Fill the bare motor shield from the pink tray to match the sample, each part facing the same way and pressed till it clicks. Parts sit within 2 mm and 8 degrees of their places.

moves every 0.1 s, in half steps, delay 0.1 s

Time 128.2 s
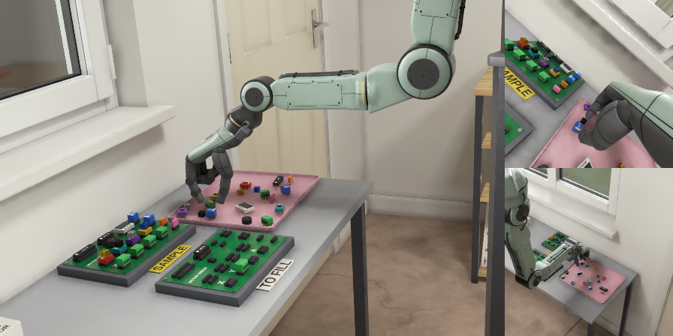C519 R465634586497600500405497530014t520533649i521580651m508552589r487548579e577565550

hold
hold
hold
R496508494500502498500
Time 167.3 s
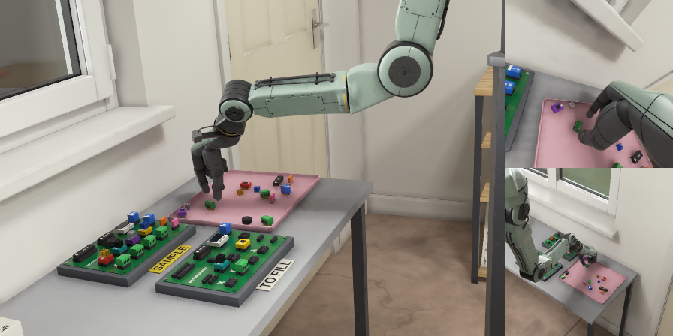C519 R465634599498600503447497585016t519532649i520581650m508552589r487548579e567563551

R494506496
R490514492500498500500
R492522494
R496526498t500503500
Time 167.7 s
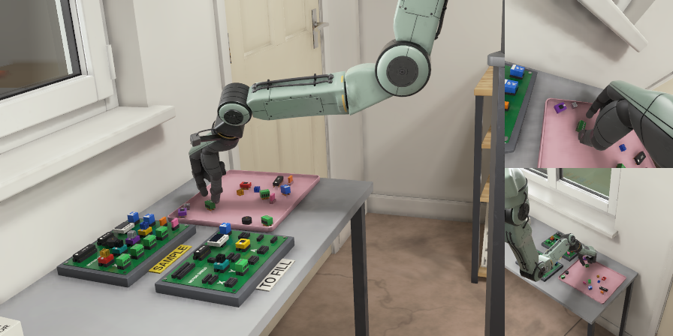C519 R464637598499600503447497584016t519532649i520581650m508552589r487548579e566563552

R498520500t500506500i500496500
R500510500
R502504500t500505500i500496500
R500502500t500505500i500496500
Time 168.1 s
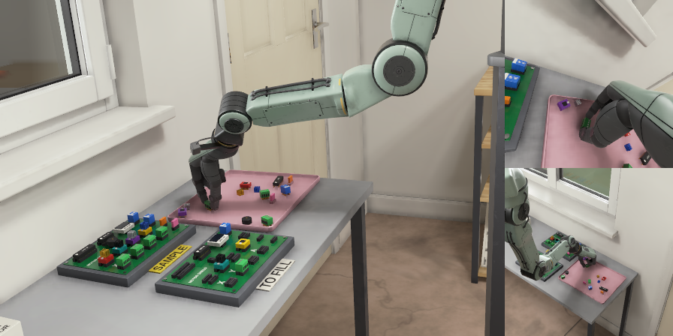C519 R463640598498600503447497584008t519537649i520578650m508552590r487548579e565563552

Rt500505500i500496500
R500500500t500501499i500499499
R502498498t501505498i501495498m500500499r500500499
R504492492500494500500t501509497i501491498m500500496r500500496
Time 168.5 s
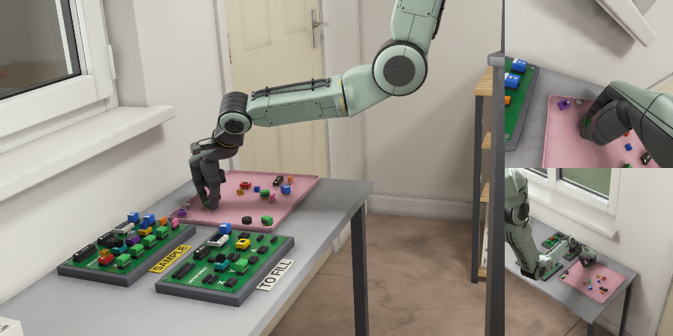C519 R464640597498600503447497584006t519539649i521577650m508552590r487548579e565563552

R507482482500484500500t502511497i502490498
R518470461500466500500m500500496r500500496
R527462439500448500500t501512497i501489497m500500496r500500497
R532458432500440502500t501511497r500500497
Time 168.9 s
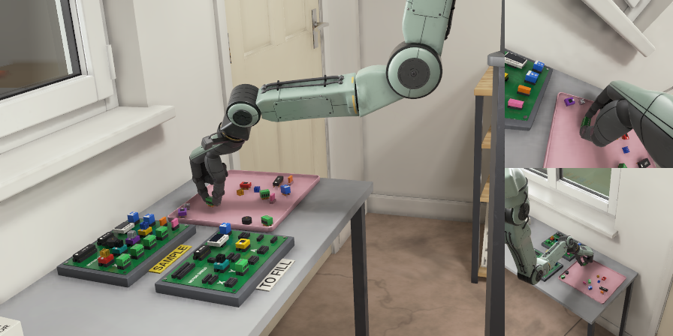C519 R467634589498600503427497569005t520540648i521576650m508553584r487548574e576565549

R532456432498440502500m500500496r500501497
R530466431498440500500
R530482429498438500500m500500496r500501497
R530494429498438500500
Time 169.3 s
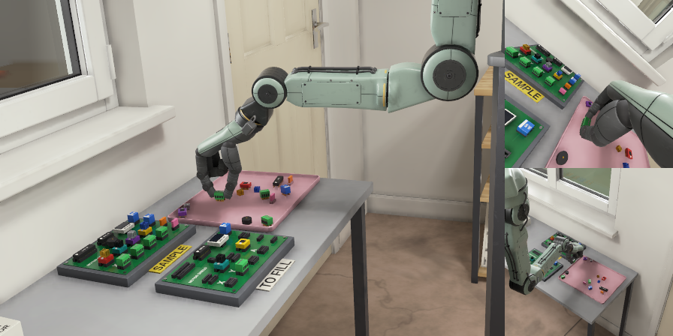C519 R474627574497600502404496529005t519540649i521576650m508553580r487550571e589566546

R532498430498438500500m500500497r500501497
R532500428498438500500m500501497
R534502424498434498500
R532500420496430498500r500501499
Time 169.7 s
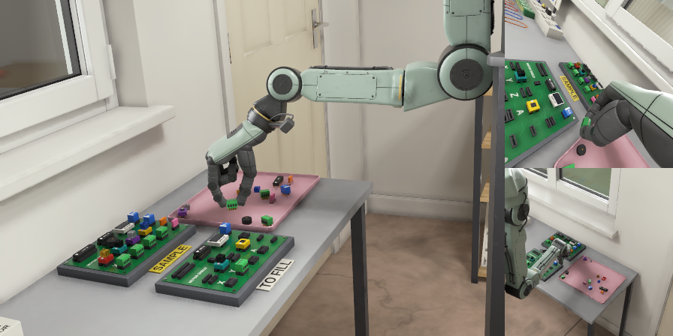C519 R481627558497600501402497482006t519540649i521576650m508554576r487550568e594566544

R534502418496430498500
R536502418496430500500
R536500420498430500500
R532502424498432498500
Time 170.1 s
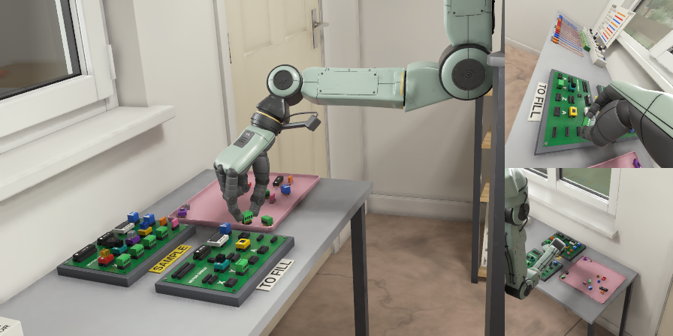C519 R488627540496600499425497434006t519540648i521576650m508554576r487551567e594566545

R527508437496444498500
R518514453496460498500
R511522473498476498500
R505524488498490498500
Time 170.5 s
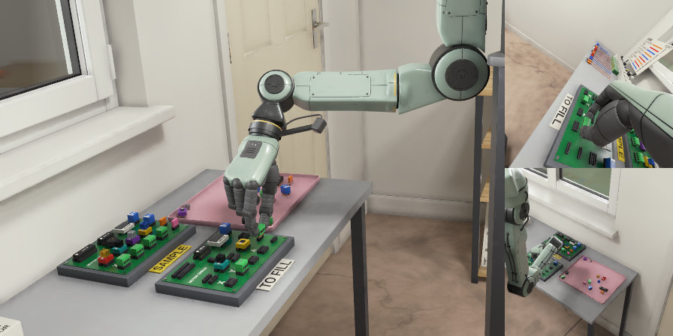C519 R493629529498600498449497414006t519540649i521576650m508554576r487551567e590566546

R502522496498496498500
R502516500
R500508500
hold
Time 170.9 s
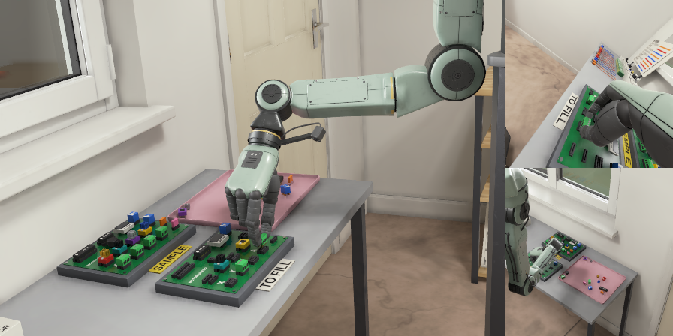C519 R493633528499600497451497413006t519540649i521576650m508554576r487551567e588566546

hold
hold
R502504500
R502508500
R502510500
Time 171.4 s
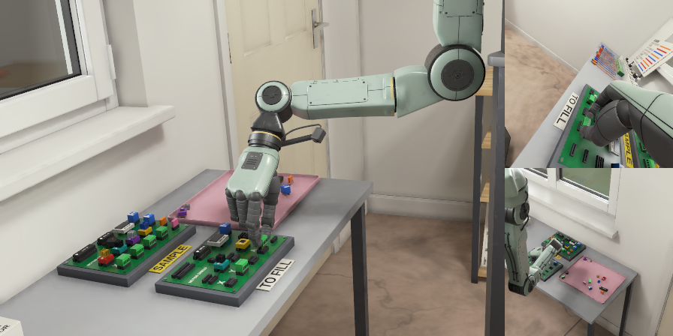C519 R493634528499600497451497413006t519540649i521576650m508554576r487551567e588566546

R500510500
R500510500
R500510500
R502510500
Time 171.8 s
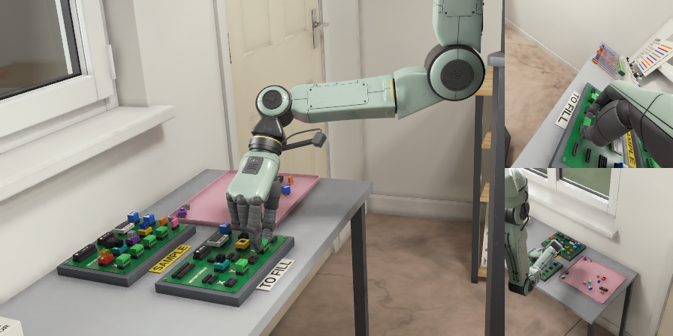C519 R493636528499600497451497413006t519540649i521576650m508554576r487551567e588566546

R502512500
hold
hold
R502506500t501508498i501492498
R500502500t500503499i500497499
